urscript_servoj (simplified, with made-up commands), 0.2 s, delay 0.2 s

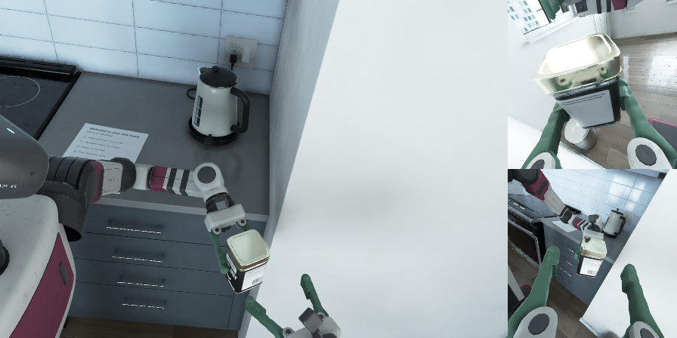R joints 67 2 32 -90 104 -87, 479 83 1157, -47 86 -21, 88 48 0, 100. L joints -1 49 102 -67 57 -70, 416 219 1048, 46 -83 -31, -87 -49 0, 73. Torso joints 805. Camera 357 -281 1807, 7 72 -69, 99 3 13
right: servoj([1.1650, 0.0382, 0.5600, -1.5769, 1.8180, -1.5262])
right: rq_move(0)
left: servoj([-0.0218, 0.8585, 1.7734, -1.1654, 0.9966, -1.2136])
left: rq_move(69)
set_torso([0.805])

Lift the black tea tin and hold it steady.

right: servoj([1.1639, 0.0368, 0.5629, -1.5772, 1.8173, -1.5243])
left: servoj([0.0670, 0.7362, 1.8187, -1.3544, 1.0348, -1.0581])
left: rq_move(92)
